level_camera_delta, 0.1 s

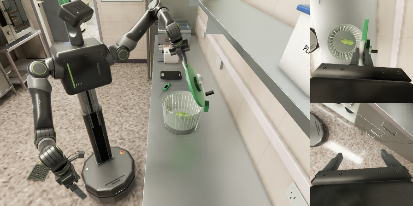R -329 788 430, 31 95 -6, 53 -22 -82, 110. L 174 483 1053, 39 90 20, 92 -36 -17, 12. Camera 1888, 0 61 79, 100 0 0

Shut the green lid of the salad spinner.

R501500499 L463534506505500513496
